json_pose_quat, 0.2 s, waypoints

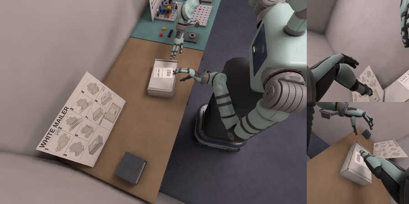R 448 -152 137, 0 -3 -100, 30 95 -3, 24, tips 47 87 62, 22 120 82, 5 127 88. L 416 72 175, 89 10 -44, -44 -5 -90, 71, tips 13 2 105, 18 -82 106, 3 -81 106. Base. Camera 360 573 896, 20 -41 -89, -97 -21 -12
{"right": {"position": [0.448, -0.152, 0.137], "rotation": [0.001, 0.153, 0.988, -0.016], "gripper": 0.024, "thumb": [0.047, 0.087, 0.062], "index": [0.022, 0.120, 0.082], "middle": [0.005, 0.127, 0.088]}, "left": {"position": [0.416, 0.072, 0.175], "rotation": [0.395, -0.633, 0.564, -0.353], "gripper": 0.071, "thumb": [0.013, 0.002, 0.105], "index": [0.018, -0.082, 0.106], "middle": [0.003, -0.081, 0.106]}, "base": [0.000, 0.000, 0.000]}

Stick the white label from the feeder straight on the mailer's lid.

{"right": {"position": [0.444, -0.200, 0.160], "rotation": [-0.003, 0.152, 0.988, -0.017], "gripper": 0.025, "index": [0.023, 0.121, 0.081], "middle": [0.004, 0.128, 0.086]}, "left": {"position": [0.416, 0.084, 0.179], "rotation": [0.396, -0.634, 0.564, -0.352], "gripper": 0.081, "thumb": [0.013, 0.011, 0.104], "index": [0.018, -0.089, 0.104], "middle": [0.003, -0.090, 0.106]}}
